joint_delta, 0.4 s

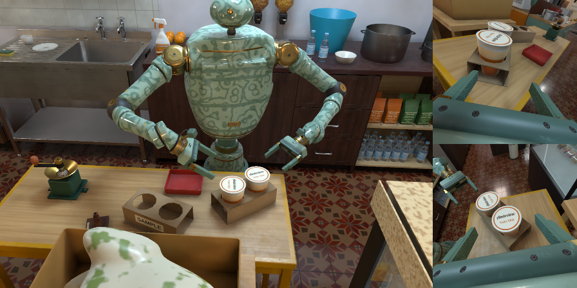R joints 53 53 -50 99 -92 68 -69, 497 -163 220, 17 79 -58, 98 -21 0, 110. L joints 16 58 -48 115 -78 26 -74, 381 124 106, 35 -87 -36, -93 -37 1, 98. Torso joints 398. Base. Camera 1397 -312 936, -81 15 -57, 18 98 0

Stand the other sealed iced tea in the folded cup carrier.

R507504503502504509500500 L501500499501499499501500 B500500500
